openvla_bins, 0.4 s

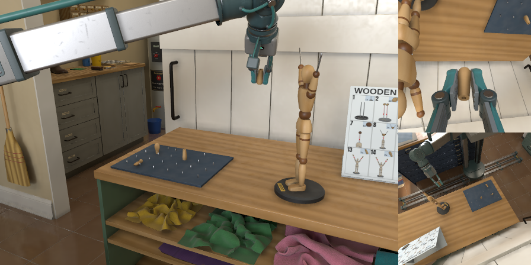R 154 -141 882, 10 62 78, -96 -14 24, 15. Base. Camera 474, -2 -95 -30

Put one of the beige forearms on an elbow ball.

178 96 79 143 133 130 0 128 128 128
